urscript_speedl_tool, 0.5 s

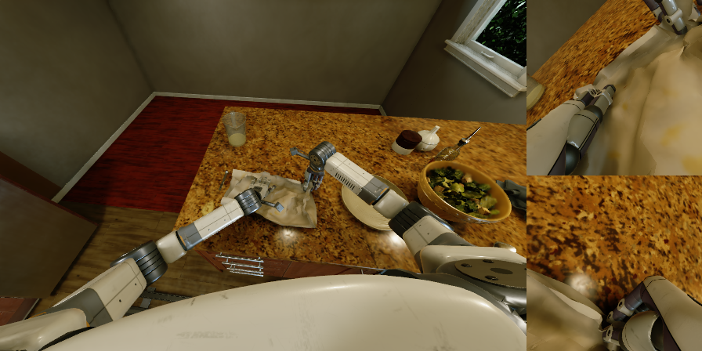R 190 663 433, -20 88 -42, 37 47 80, 0, tips 14 41 126, 20 50 125, 4 48 126, -12 47 122, -28 49 109. L -5 693 383, 1 100 6, -26 6 -96, 29, tips 56 -104 74, 27 -143 96, 4 -154 102, -18 -145 97, -40 -123 85. Base. Head -9 53. Camera 1598, 0 80 60, 100 0 0

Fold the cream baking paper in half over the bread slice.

speedl(in_tool([0.000, 0.000, 0.000, 0.00, 0.00, 0.00]), a=5) # right
rq_move(255) # right
set_thumb([0.000, 0.000, 0.000]) # right
set_index([0.000, 0.000, 0.000]) # right
set_middle([0.000, 0.000, 0.000]) # right
set_ring([0.000, 0.000, 0.000]) # right
set_little([0.000, 0.000, 0.000]) # right
speedl(in_tool([-0.004, 0.019, -0.058, -0.04, 0.01, 0.00]), a=5) # left
rq_move(176) # left
set_thumb([0.001, 0.000, 0.001]) # left
set_index([0.000, 0.000, 0.000]) # left
set_middle([0.000, -0.001, 0.001]) # left
set_ring([0.000, 0.000, 0.000]) # left
set_little([0.000, 0.000, 0.000]) # left
set_base([0.000, 0.000, 0.000])
set_head([0.00, 0.00])
